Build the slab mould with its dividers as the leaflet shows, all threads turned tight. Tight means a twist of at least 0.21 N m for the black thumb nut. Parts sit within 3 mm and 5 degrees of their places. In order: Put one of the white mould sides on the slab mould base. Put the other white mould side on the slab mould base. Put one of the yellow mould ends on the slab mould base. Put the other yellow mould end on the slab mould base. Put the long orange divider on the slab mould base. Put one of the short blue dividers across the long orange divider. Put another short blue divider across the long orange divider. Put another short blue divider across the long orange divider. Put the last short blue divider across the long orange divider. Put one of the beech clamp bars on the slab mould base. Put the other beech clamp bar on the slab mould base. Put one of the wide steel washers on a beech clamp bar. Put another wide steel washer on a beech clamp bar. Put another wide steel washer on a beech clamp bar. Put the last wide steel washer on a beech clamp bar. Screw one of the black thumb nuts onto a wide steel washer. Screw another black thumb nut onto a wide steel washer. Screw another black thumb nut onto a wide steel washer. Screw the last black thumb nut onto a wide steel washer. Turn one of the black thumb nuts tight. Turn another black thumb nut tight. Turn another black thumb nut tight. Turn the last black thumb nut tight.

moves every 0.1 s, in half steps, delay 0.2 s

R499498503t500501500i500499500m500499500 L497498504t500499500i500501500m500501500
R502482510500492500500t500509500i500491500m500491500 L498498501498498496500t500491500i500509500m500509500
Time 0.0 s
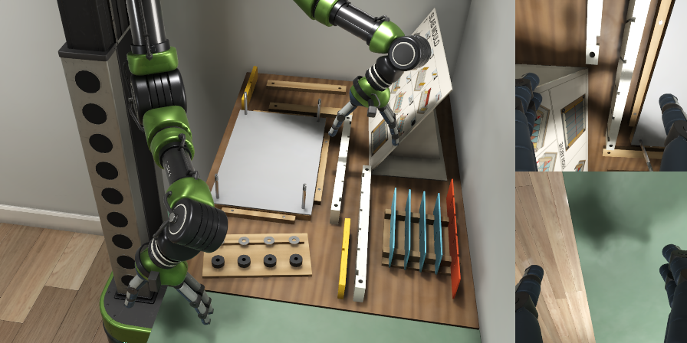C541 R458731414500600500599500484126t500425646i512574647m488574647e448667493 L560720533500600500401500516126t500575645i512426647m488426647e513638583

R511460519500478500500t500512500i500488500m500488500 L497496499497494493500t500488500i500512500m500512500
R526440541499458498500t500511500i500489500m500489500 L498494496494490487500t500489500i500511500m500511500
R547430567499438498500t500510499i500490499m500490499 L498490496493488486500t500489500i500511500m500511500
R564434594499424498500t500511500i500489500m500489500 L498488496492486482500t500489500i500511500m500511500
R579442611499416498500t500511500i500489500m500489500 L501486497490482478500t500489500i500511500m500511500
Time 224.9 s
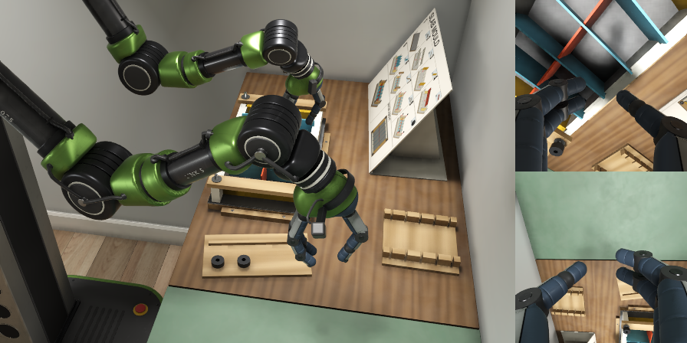C541 R526679401509599494401509510031t500475645i512524647m488524647e433669432 L521716536496600499588504548034t500526646i512475647m488475646e429687553

L438512343500484500500
L438514343500484500500
L438518343500486500500
L439522345497486499500
L439528345497486499500
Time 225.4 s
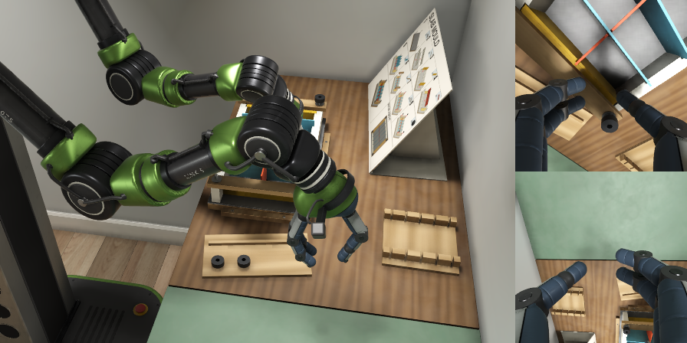C541 R526679401509599494401509510031t500475645i512524647m488524647e433669432 L508719501497600499582503558034t500526646i512475647m488475646e425685538

L440532347499484498500
L440540351499486498500
L443548359500486500500
L450556378500488500500
L459560402499488498500
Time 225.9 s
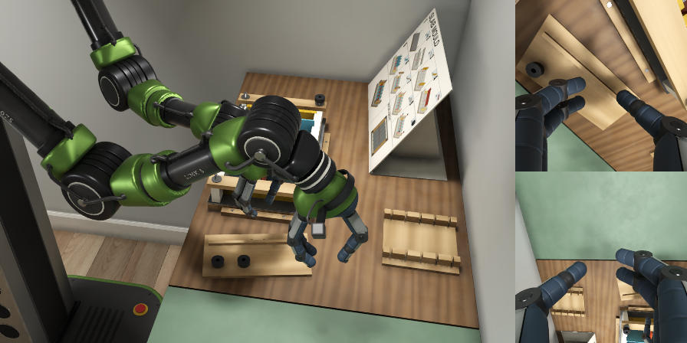C541 R526679401509599494401509510031t500475645i512524647m488524647e433669432 L497725474498600499576502565034t500526646i512475647m488475646e425681526

L472560434499490498500
L481556460
L489540481
L495522494498498501500
hold
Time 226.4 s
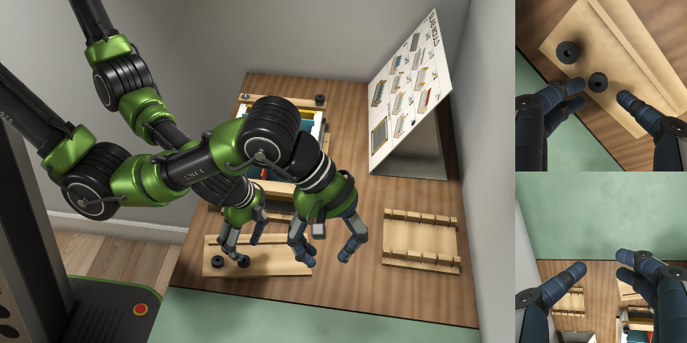C541 R526679401509599494401509510031t500475645i512524647m488524647e433669432 L491738456499600499571502570034t500526646i512475647m488475646e426672513

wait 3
L497498503
L497500503
L497512503
L500526504
L500534504
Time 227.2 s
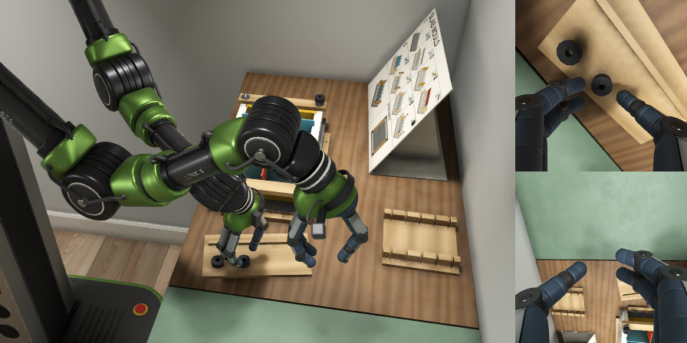C541 R526679401509599495401509510031t500475645i512524647m488524647e433669432 L491739456498600498571502571034t500526646i512475647m488475646e426672513

L500534504
L497522503
L497510503497500499500
hold
hold
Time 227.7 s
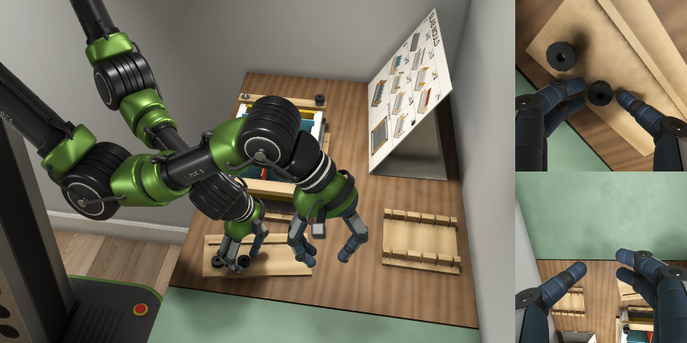C541 R526679401509599494401509510031t500475645i512524647m488524647e433669432 L491745456498600499571502571034t500526646i512475647m488475646e427671512

hold
hold
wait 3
L498498505
hold
hold
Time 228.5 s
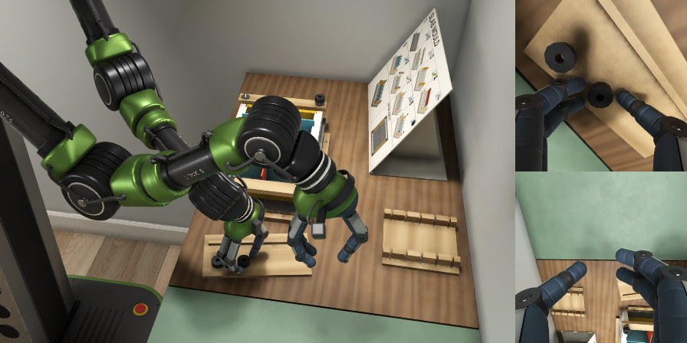C541 R526679401509599495401509510031t500475645i512524647m488524647e433669432 L491745456498600498571503570034t500526646i512475647m488475646e427671512

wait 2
Lt500495500i500505500m500504500
hold
Lt500495500i500506500m500504500
Lt500495500i500506500m500504500
Lt500495500i500505500m500504500
